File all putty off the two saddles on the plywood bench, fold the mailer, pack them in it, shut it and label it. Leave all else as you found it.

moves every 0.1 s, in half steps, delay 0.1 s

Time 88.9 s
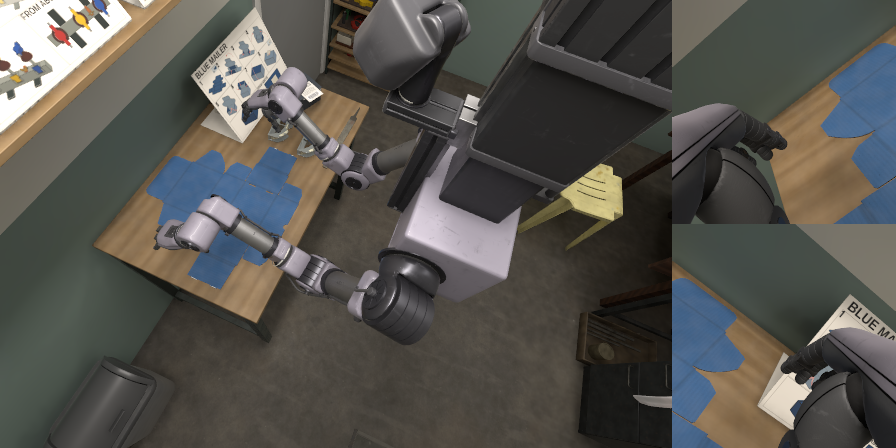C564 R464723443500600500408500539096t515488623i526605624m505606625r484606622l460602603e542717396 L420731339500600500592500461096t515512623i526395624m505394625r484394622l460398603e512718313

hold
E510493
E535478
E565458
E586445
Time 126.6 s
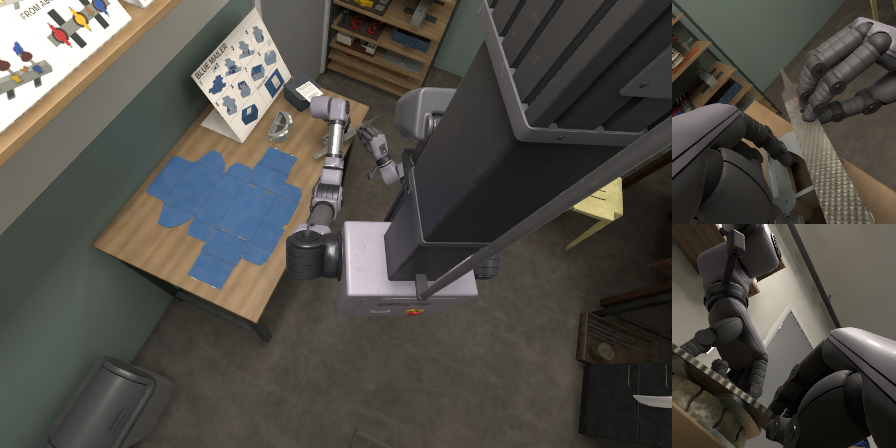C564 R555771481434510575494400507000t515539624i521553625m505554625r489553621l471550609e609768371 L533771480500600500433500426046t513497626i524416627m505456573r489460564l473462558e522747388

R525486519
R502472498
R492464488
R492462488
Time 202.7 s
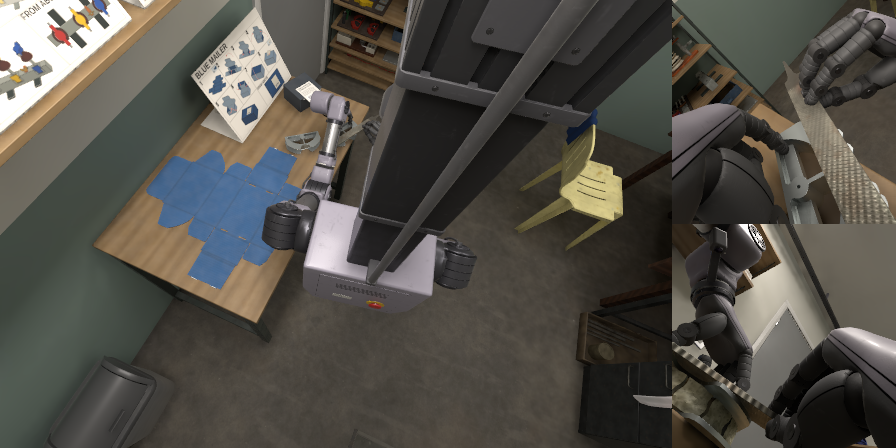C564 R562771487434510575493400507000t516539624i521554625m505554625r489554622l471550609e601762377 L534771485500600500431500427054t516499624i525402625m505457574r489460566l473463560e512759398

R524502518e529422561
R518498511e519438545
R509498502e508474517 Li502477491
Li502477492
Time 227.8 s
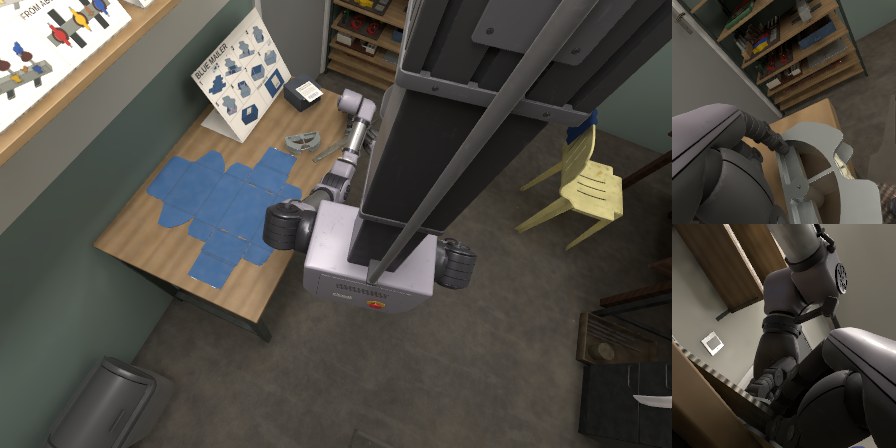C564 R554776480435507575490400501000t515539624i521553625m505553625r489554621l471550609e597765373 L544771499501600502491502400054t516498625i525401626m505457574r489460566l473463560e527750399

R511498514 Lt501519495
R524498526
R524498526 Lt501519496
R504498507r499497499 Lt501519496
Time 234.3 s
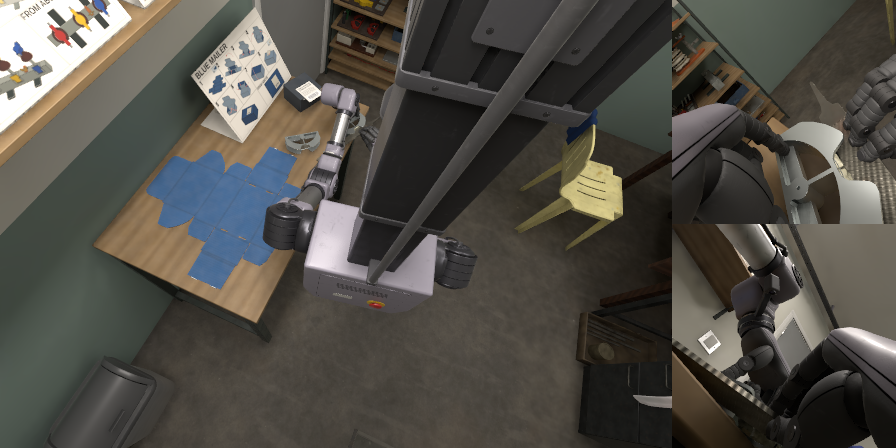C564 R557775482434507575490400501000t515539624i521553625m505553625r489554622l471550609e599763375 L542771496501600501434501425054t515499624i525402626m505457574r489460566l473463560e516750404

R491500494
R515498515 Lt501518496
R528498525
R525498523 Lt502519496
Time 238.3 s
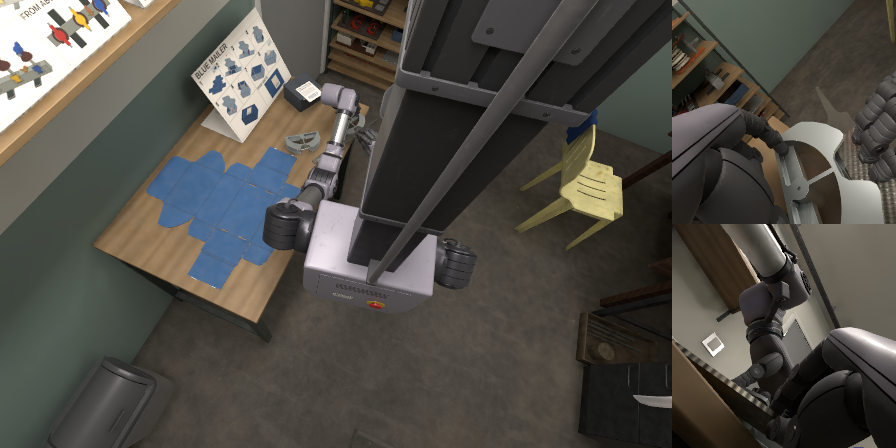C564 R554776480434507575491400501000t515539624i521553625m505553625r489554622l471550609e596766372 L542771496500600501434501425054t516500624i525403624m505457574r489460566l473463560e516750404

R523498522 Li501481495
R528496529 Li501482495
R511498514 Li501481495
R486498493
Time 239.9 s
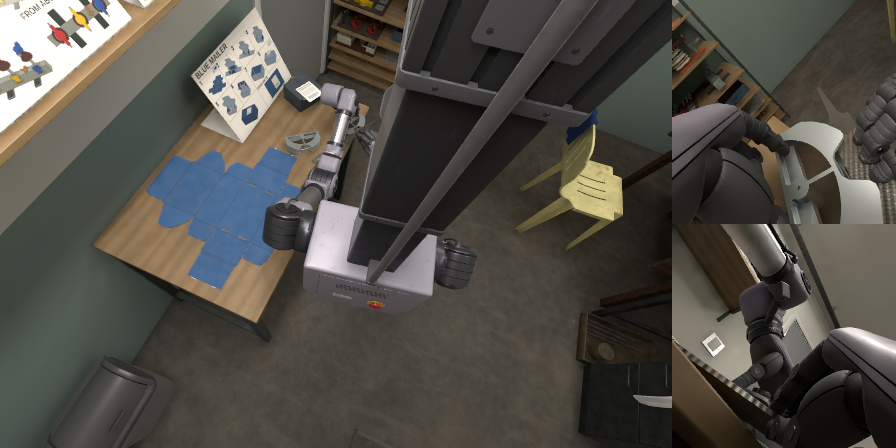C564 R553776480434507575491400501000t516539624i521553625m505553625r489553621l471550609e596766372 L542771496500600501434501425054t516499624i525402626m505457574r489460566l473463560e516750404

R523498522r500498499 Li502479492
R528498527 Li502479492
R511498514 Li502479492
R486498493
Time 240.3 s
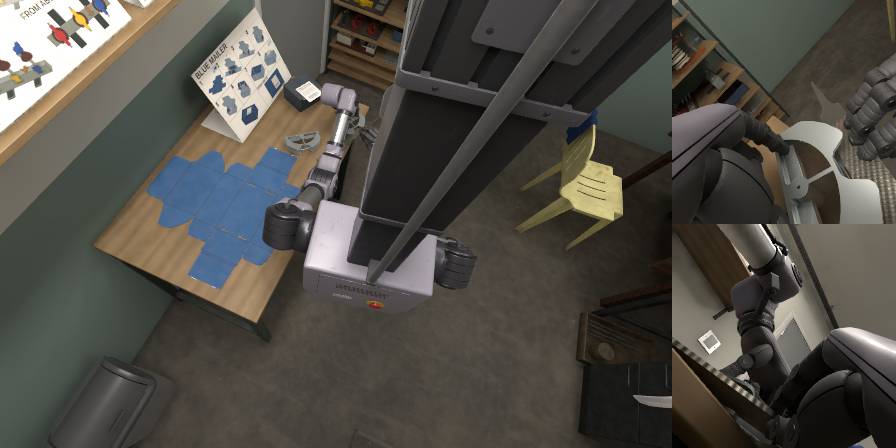C564 R558775484435507575491400501000t516539624i521553625m505553625r489554621l471550609e600761378 L542771496500600501434501425054t516499624i525401626m505457574r489460566l473463560e516750404

R476500482 Li502479491
Li502478491
Li502479491
Li502479492
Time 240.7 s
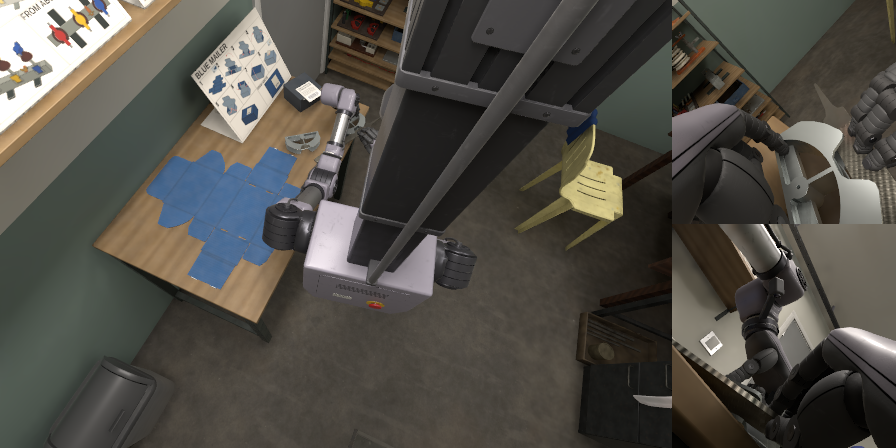C564 R556776482434507575491400501000t516539624i521553625m505553625r489554621l471550609e598764374 L542771496500600501434501425054t516499624i525402626m505457574r489460566l473463560e516750404

Li502478492
Li502478492
Li502478492
R495498497 L503516493i502479491
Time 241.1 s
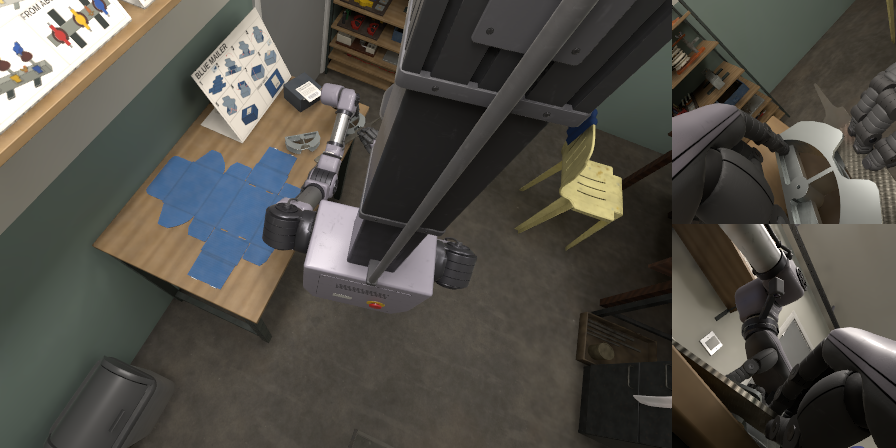C564 R556776482434507575491400501000t516539624i521553625m505553625r489554621l471550609e598764374 L542771496500600501434501425054t516499624i525401626m505457574r489460566l473463560e516750404

R496498493 L503512493i502479491
R498498492 L500510492502508498500i502478491
R501500494 L499510494502520498500i502478491
L495510495502526498500
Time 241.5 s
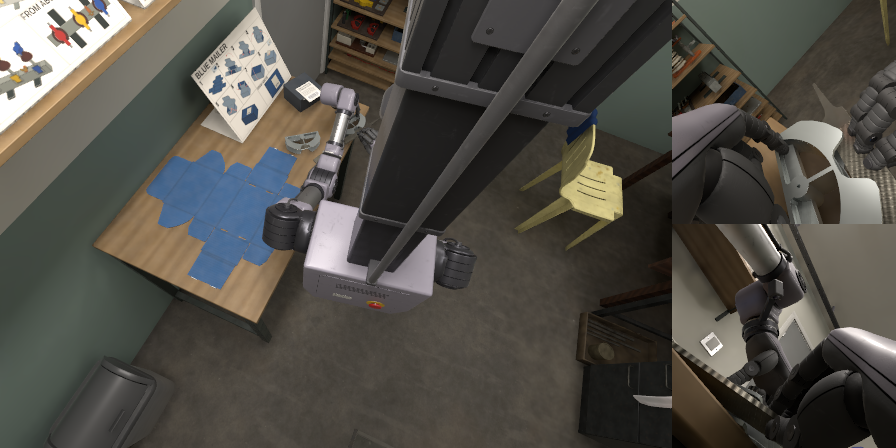C564 R556775481434507575491400501000t516539624i521553625m505553625r489554621l471550609e598766373 L542771496500600501431501428054t517498624i525401625m505457574r489460566l473463560e516750404

L493510495502528498500i502479492
L491510498502530498500i502480492
L491510498502530498500t495519496
L491510498504528497500
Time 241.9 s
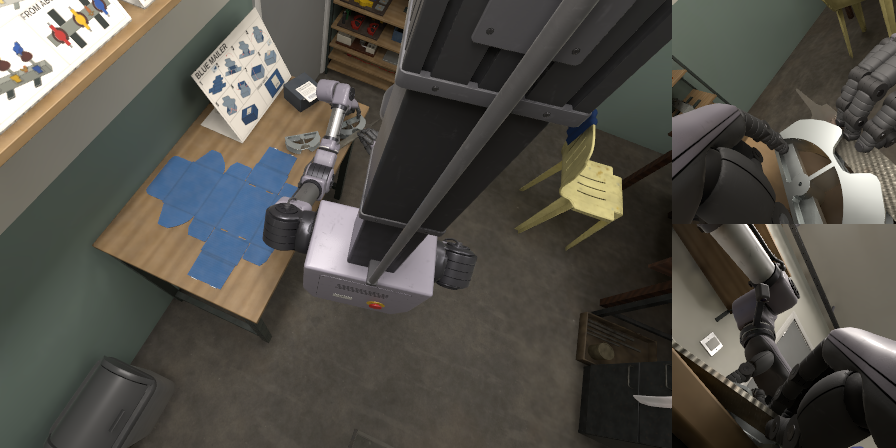C564 R556776480435507575491400501000t516539624i521553625m505553625r489554621l471550609e598766372 L541771496500600500418500443054t520498624i525400625m505457574r489460566l473463560e513747407

L493510495501526496500t493519496i501480493
R498498500 L495510495501526496500
L495510497502526498500t492519495i501481493
L495512495502526498500t492519495
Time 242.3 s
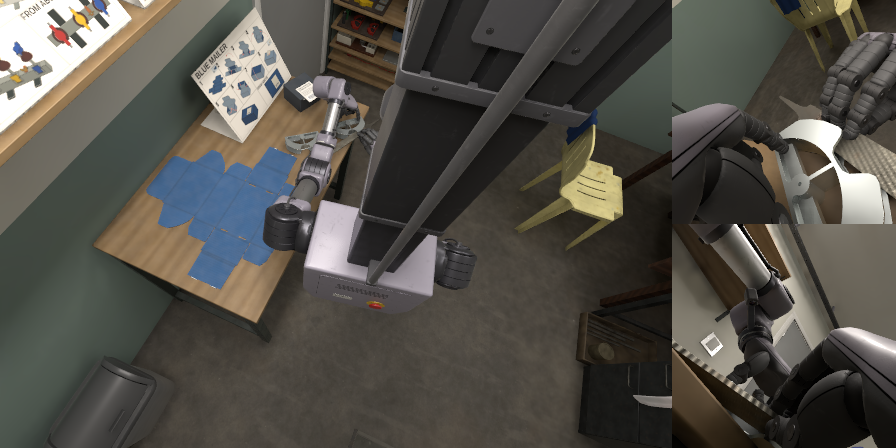C564 R556775480434507575491400501000t516539624i521553625m505553625r489554621l471550609e598766372 L540771495500600501409500459054t519497625i525399626m505457574r489460566l473463560e510744410

L495510495501524496500t492519495i501482493
L494510493499526496500i501482493
L496512493500526498500
L497510495502520498500i501482493
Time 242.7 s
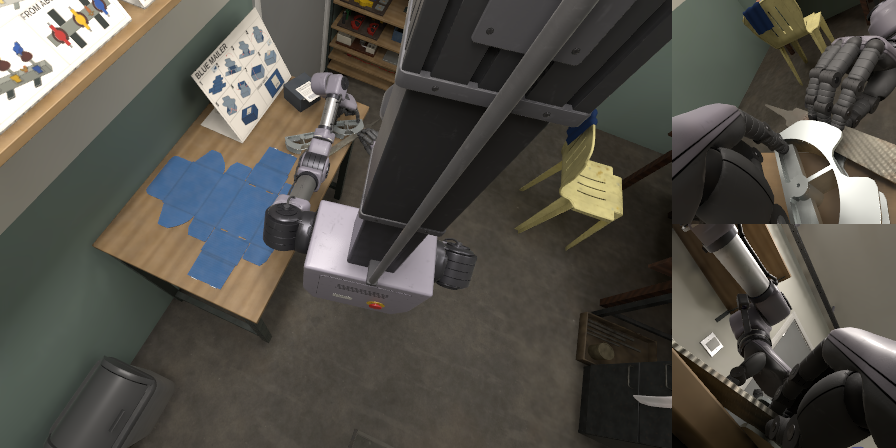C564 R556775480434507575491400501000t516539624i521553625m505553625r489554621l471550609e598766372 L540771495500600500403500475053t516497625i525400626m505457574r489460566l473463560e509740413

Rt505535482r500498499 Li501482493
Lt497519496i501482493
Li501483493
Lt498519496i501483493
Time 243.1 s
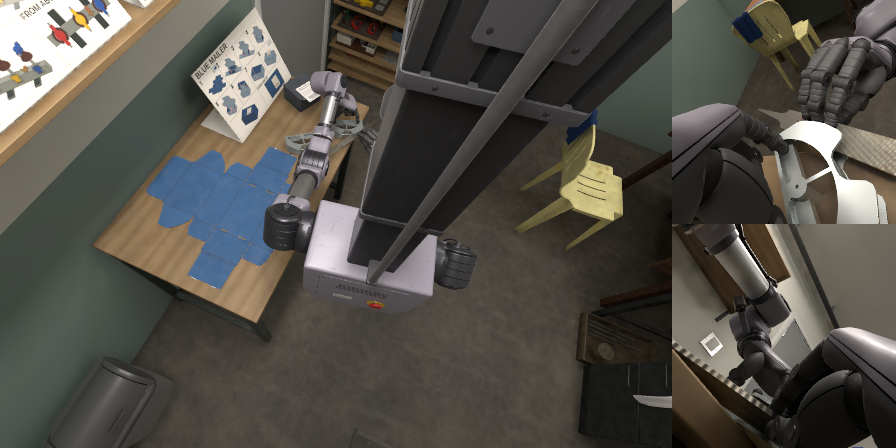C564 R556775480434507575491400501000t515539624i521553625m505553625r489554621l471550609e598766372 L540771495501600501402501480053t514497625i525401626m505457574r489460566l473463560e508738414

R496500503 L497514496t499519495i501482493
R495500507 L497518496i501482493
R498500511 L497520495t499519495i501482493
R505500513 Lt499519496i501482494
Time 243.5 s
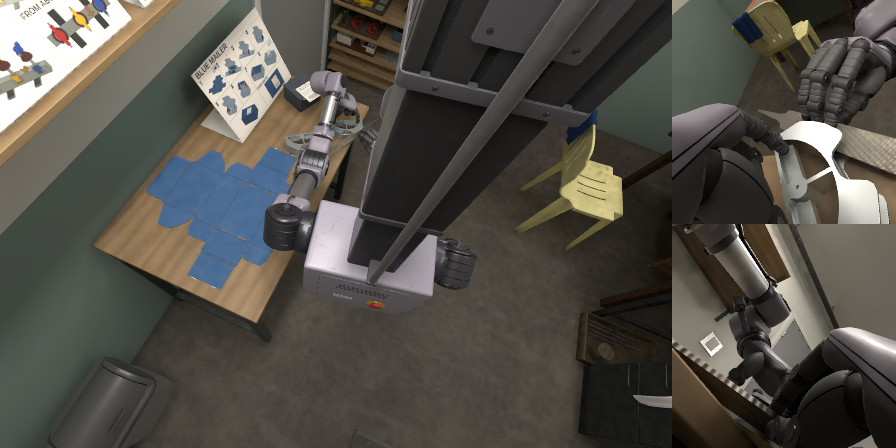C564 R556775481434507575491400501000t515539624i521553625m505553625r489554621l471550609e598765373 L540771495501600502402501480054t515498624i525402625m505457574r489460566l473463560e508738414

R511500516
R511500516 Lt500518496
R499498504 Li501482493
R481498488 Li501482493
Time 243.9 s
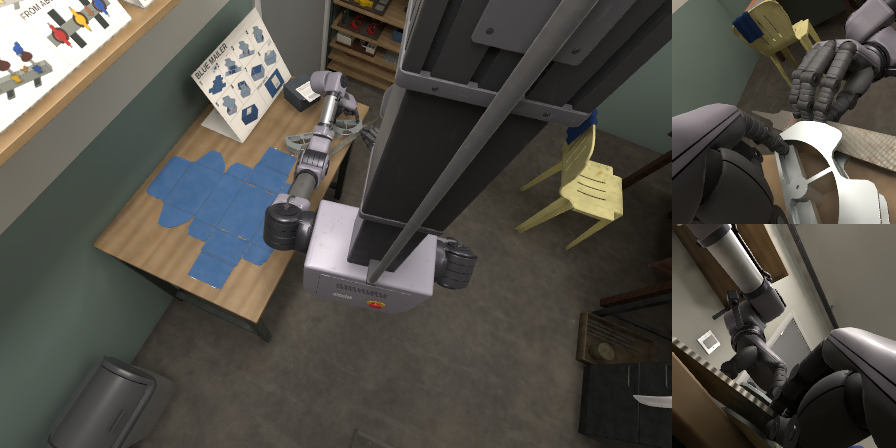C564 R559775484434507575491400501000t515539624i521553625m505553625r489554621l471550609e601760378 L539771495500600502402501480054t515498625i525401626m505457574r489460566l473463560e508738414

R467500476 Lt500518496
R462500473 Li501481493
R477500486
R502500508 Lt501518496i501480493
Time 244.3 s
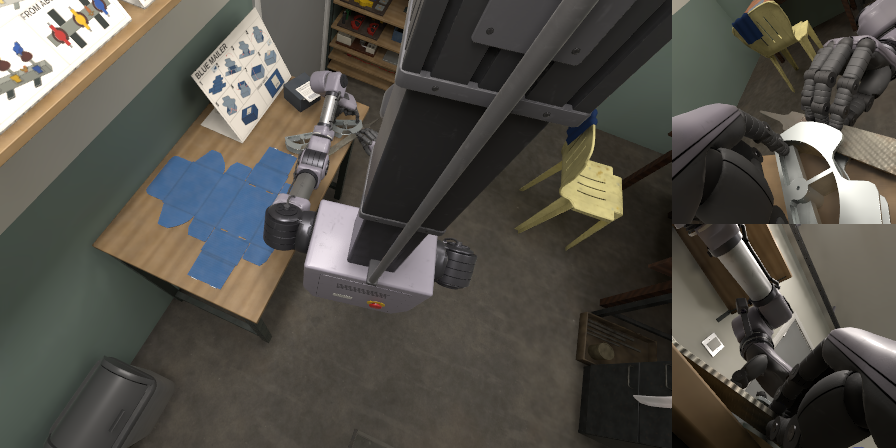C564 R554775479435507575491400501000t515539624i521553625m505553625r489554621l471550609e596767371 L539771495501600502402501481054t515499624i525402626m505457574r489460566l473463560e508738414

R521500522
R528498529 Lt502518496
R511500514 Li501480492
R486500493
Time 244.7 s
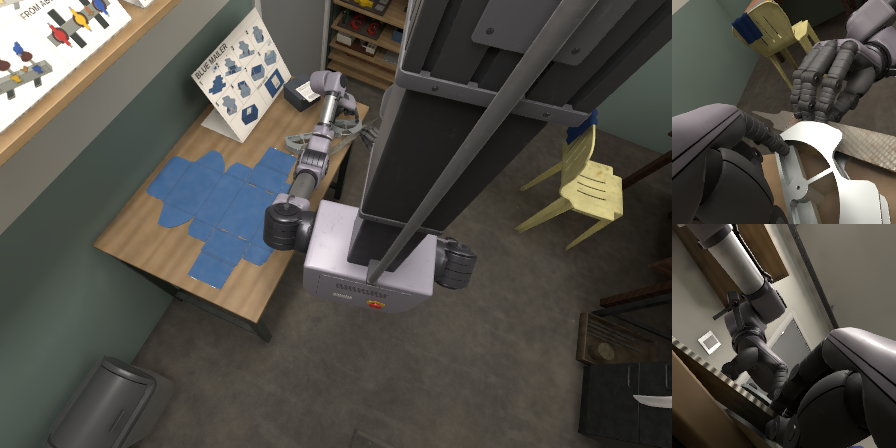C564 R558775484434507575491400501000t515539624i521553625m505553625r489554621l471550609e600762377 L539771495501600502402501481054t515499624i525402626m505457574r489460566l473463560e508738414

R469500476
R461500471 Li502479492
R479500486
R504500507 Lt502518496i502478492
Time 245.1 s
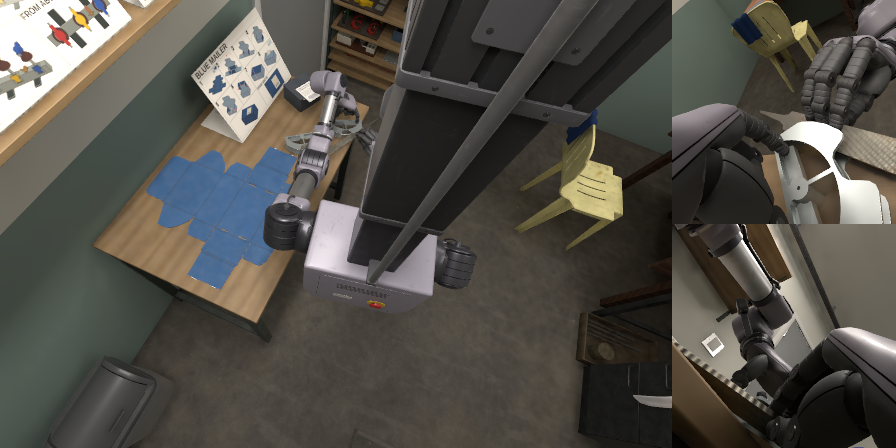C564 R554775479434507575491400501000t515539624i521553625m505553625r489554621l471550609e596767371 L539771495501600502402501481054t515499624i525403625m505457574r489460566l473463560e508738414

R521500522
R528498527
R511500514 L502518491497502496500
R486500491
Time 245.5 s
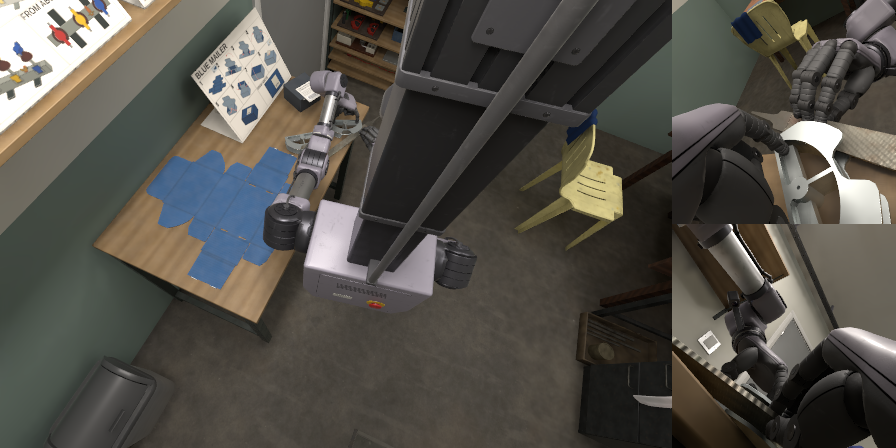C564 R558775484434507575491400501000t515539624i521553625m505553625r489554621l471550609e600762377 L539771495500600502402501481054t516499625i525402625m505457574r489460566l473463560e508738414

R478500482 Li502477492
Li502477492
R493500497
Li502477491
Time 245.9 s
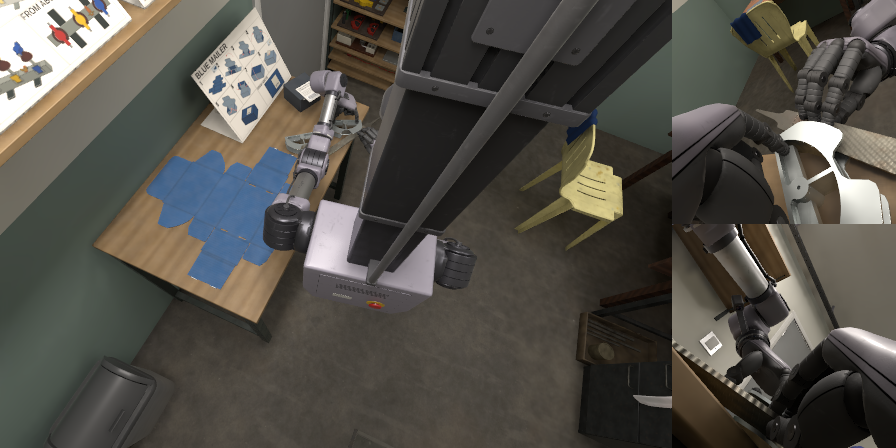C564 R556775481435507575491400501000t515539624i521553625m505553625r489554621l471550609e598765374 L539771495500600501402501481054t516499625i525402626m505457574r489460566l473463560e508737415

Li502477491
Li502477491
Li502477490
R498500502 Li502477490
R504500509 Li502477490
R511500512 Li502477490
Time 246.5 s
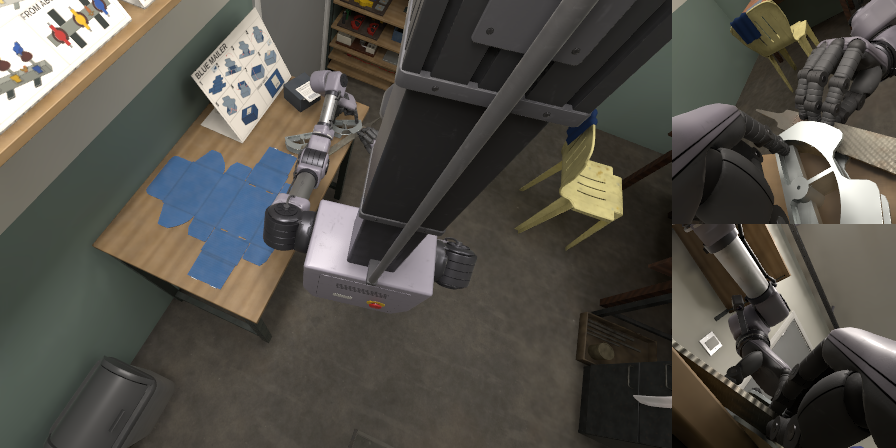C564 R556775482434507575491400501000t515539624i521553625m505553625r489554621l471550609e598764374 L539771495500600501402500481055t516499625i525402627m505457574r489460566l473463560e508737415

R513500514 Li502477489
R501500504 Li502479490
R482498489 Li502480491
R469500476 Li501482491
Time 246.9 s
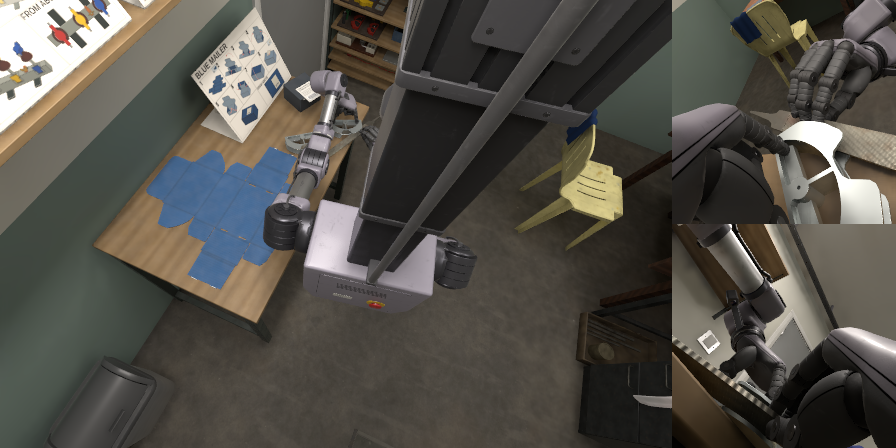C564 R558775484434507575491400501000t515539624i521553625m505553625r489554621l471550609e600761378 L539771495500600501402500481055t516499625i525402627m505457574r489460566l473463560e508737415

R463500471 L500518490i501483492
R479500486 Li501484492
R504500507 Li501483493
R521500522 Li501482494
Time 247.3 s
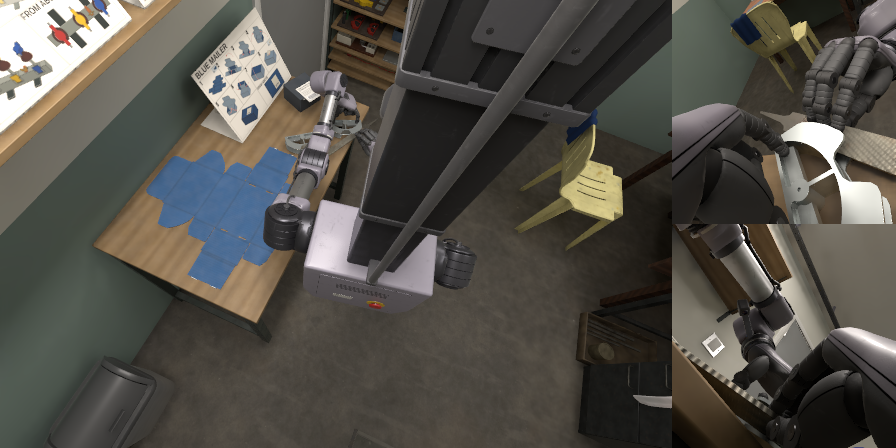C564 R554775479435507575491400501000t515539624i521553625m505553625r489554621l471550609e596767371 L539771495501600501402501481055t516501624i525404625m505457574r489460566l473463560e508737415

R526500527t506535481r499499500 Lt502516496i501481495
R511500514 Li501480496
R486500493 Li501480496
R470502475r500497499 Li501479495
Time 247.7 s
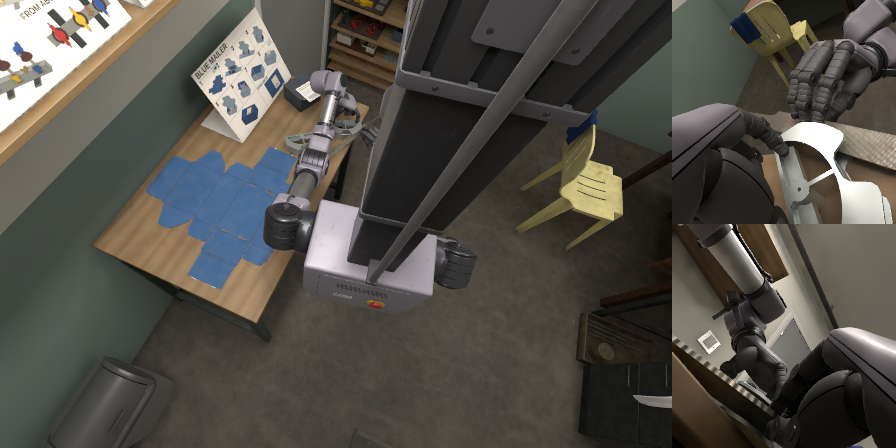C564 R558775484434507575491400501000t515539624i521553625m505553625r489555622l471550609e600761378 L539771495500600501402501481055t516501624i525405624m505457574r489460566l473463560e508737415

R463500471
R479500486 Li502478493
R504500507 Lt501516496i502478492
R521500522 Li502478492
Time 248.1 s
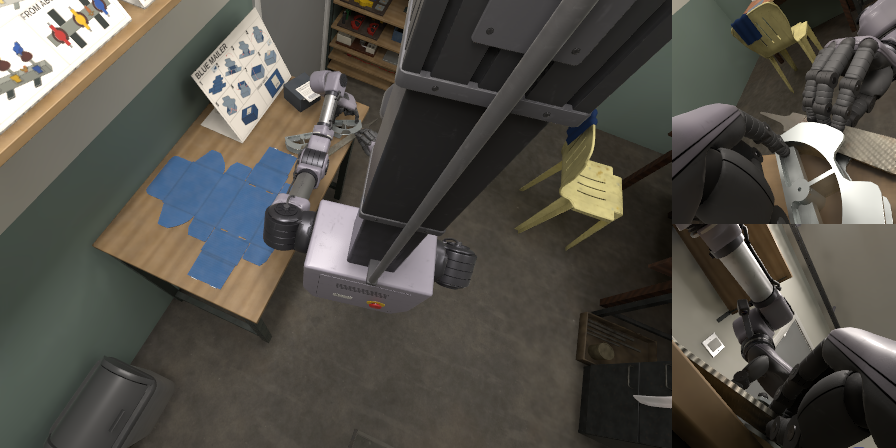C564 R554775479435507575491400501000t515539624i521553625m505553625r489554621l471550609e596767371 L539771495501600501402501481055t516501624i525404626m505457574r489460566l473463560e508737415

R528498527 Li502478492
R513500514 Li502477492
R488500492 Li502477492
R478502482 Lt500516496i502476491
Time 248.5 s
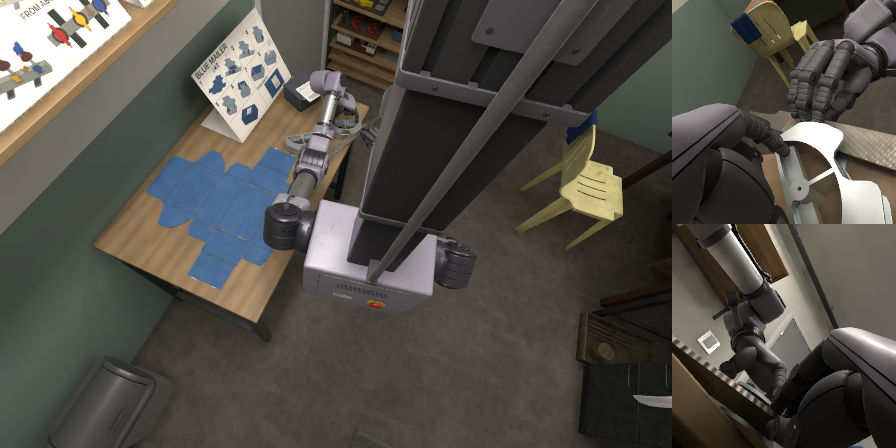C564 R558775484434507575491400501000t515539624i521553625m505553625r489554622l471550609e600761378 L539771495501600501402501481055t517501624i525404626m505457574r489460566l473463560e508738415

R483500487 Li502476490
Li502476490
Li502476490
Li502476489
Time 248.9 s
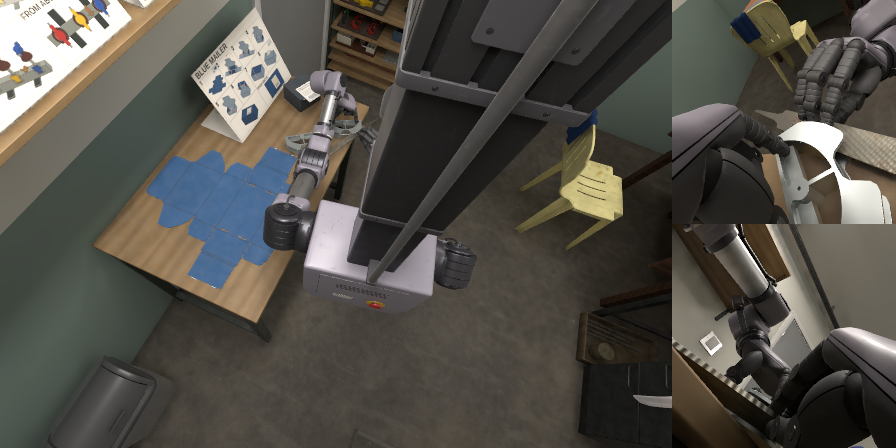C564 R556775482435507575491400501000t515539624i521553625m505553625r489554621l471550609e598765374 L539771495500600501402500481055t516500624i525403627m505457574r489460566l473463560e508737415

Li502476489
Li502476489
R495500497 L502516491t500517496i502478490
R499500494 L502512491i502480491
R498500492 L501510494499508496500i501482491
R499500494 L495510497499520496500i501483491
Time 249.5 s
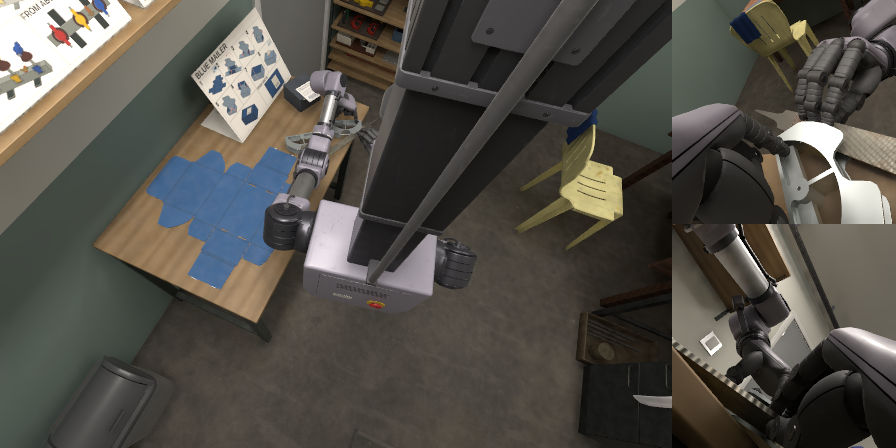C564 R556775481435507575491400501000t515539624i521553625m505553625r489554621l471550609e598765373 L539771495500600501402500481055t516500624i525403627m505457574r489460566l473463560e508737415

L491510498499524496500i501485492
L493510497500520498500t497516496i501484494
L495510497499518496500
L497510495499518496500t494516496i501483496
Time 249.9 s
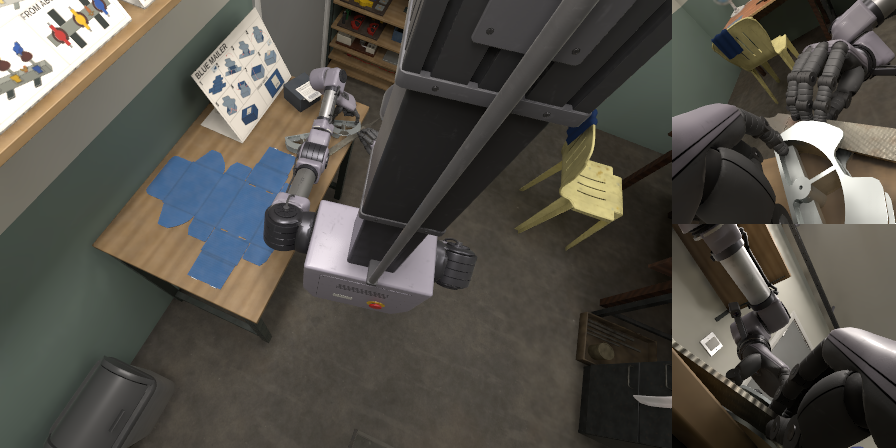C564 R556775480435507575491400501000t515539624i521553625m505553625r489554621l471550609e598766372 L539771495500600501400500496055t520501624i525404623m505457574r489460566l473463560e507731418

L497510496499516496500i501482496
L499510496t493515496i501481496
Li501480496
Lt493515496i501480495
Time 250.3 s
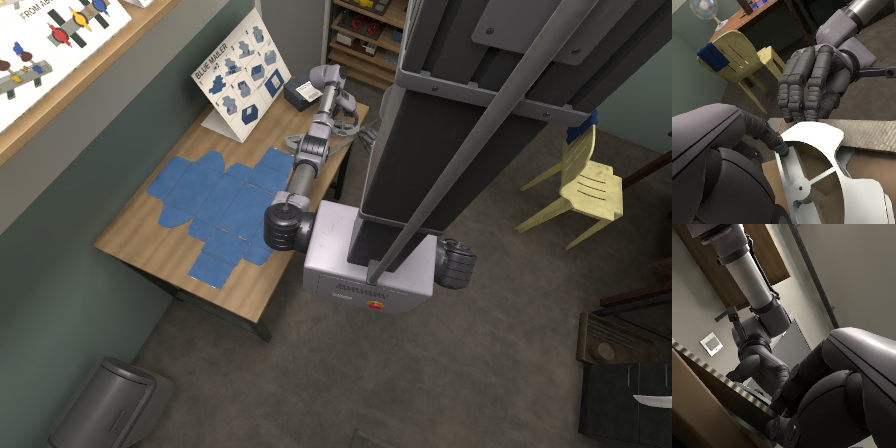C564 R556775480434507575491400501000t515539624i521553625m505553625r489554621l471550609e597766372 L538771495500600500400500504055t518501624i525404625m505457574r489460566l473463560e507726419

Li501480494
Lt493515495i501479492
R496500501 Li501479492
R490500500 L501516496i502479491
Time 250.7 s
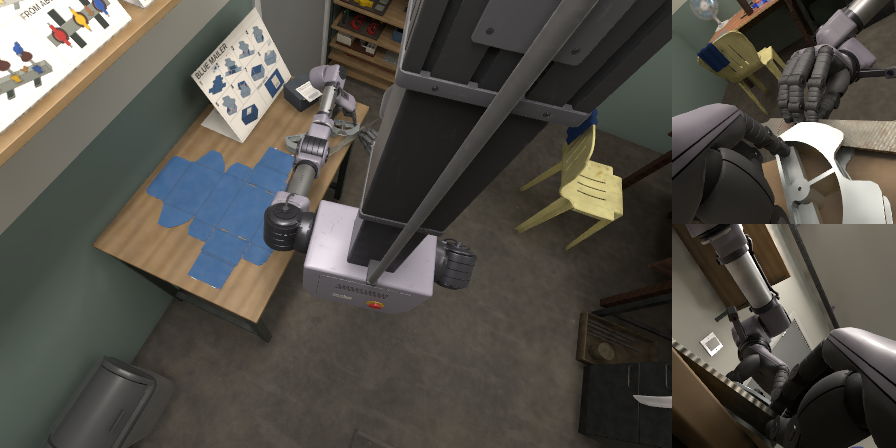C564 R556775480434507575491400501000t515539624i521553625m505553625r489554621l471550609e598766372 L538771494501600500400500504056t516501624i525403627m505457574r489460566l473463560e507726419

R493498504 L501518496t495515496i501479491
R500498508 Li502478490
R507498513 Li502478490
R511498516 L501518496t496515496i501480490
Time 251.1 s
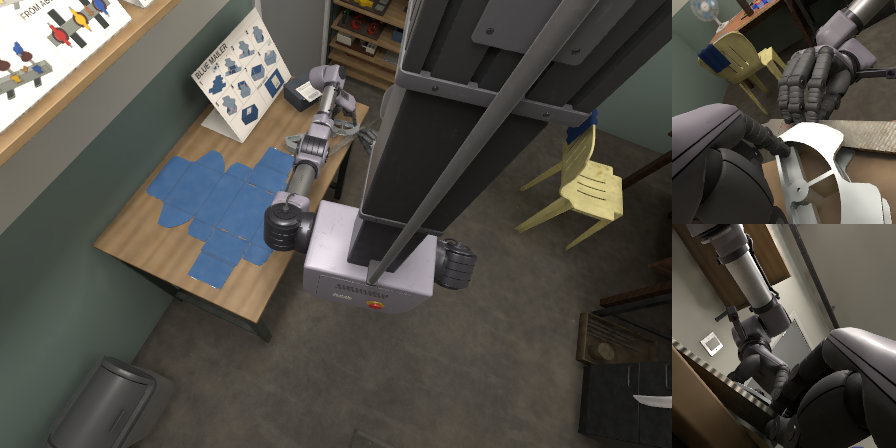C564 R556776481434507575491400501000t515539624i521553625m505553625r489554621l471550609e598765373 L538771495501600501400501504056t515501624i525404627m505457574r489460566l473463560e507726419

R502498508 Li501482491
R482498491 Li501483491
R467498478 Lt496514496i501481493
R462500475 Li501480495
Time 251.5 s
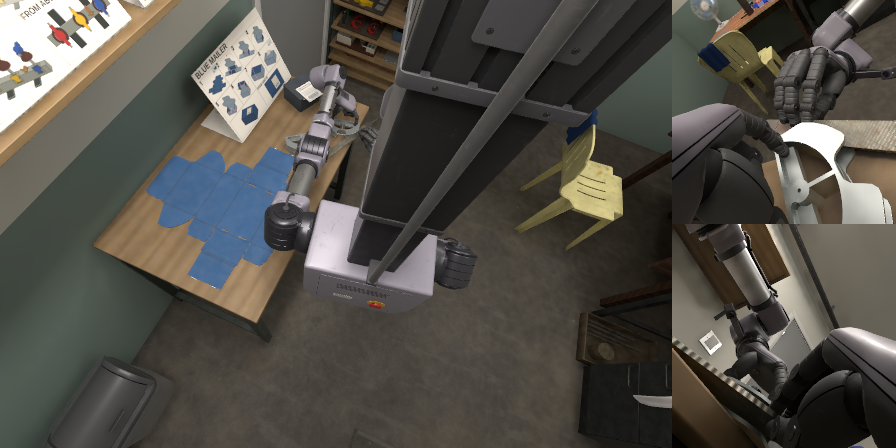C564 R556775482434507575491400501000t515539624i521553625m505553625r489554622l471550609e598765374 L539771495501600501400501504056t515503623i525406624m505457574r489460566l473463560e507726419

R479498488 Li501479495
R504498507 L499516494t497514497i501478495
R521498522 Li502477495
R528498529 Lt498515497i502477494
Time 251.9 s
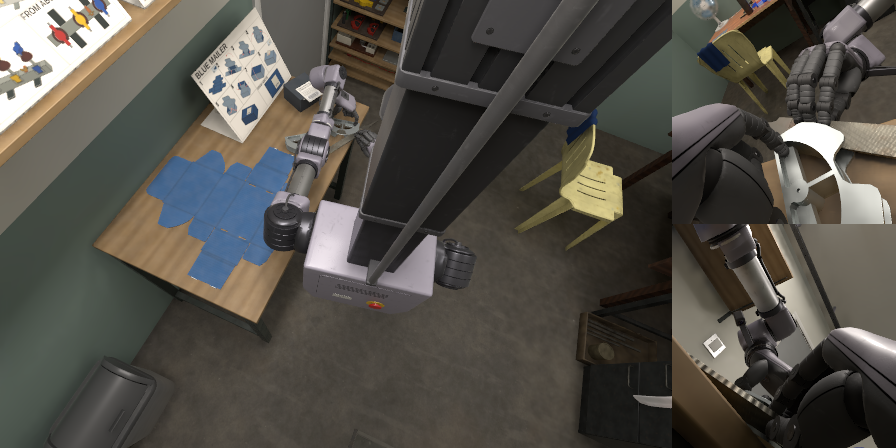C564 R553776479435507575491400501000t516539624i521553625m505553625r489554621l471550609e595768370 L538771495500600501400500504056t514502623i525405624m505457574r489460566l473463560e507726419

R511498516 Li502477493
R489498494 Li502477491
R471498477 Li502477491
R464500473 Li502476490
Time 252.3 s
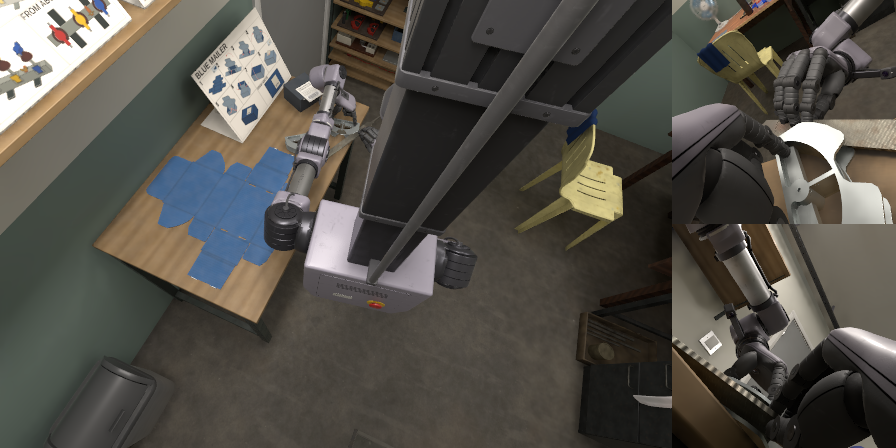C564 R556775482434507575491400501000t515539624i521553625m505553625r489554622l471550609e598764374 L538771495501600501400501505056t515502624i525404627m505457574r489460566l473463560e507726419

R481498488 Lt498515496i502476490
R506498509 Li502475489
R521498522 Li502476489
R528498527 Li502478490
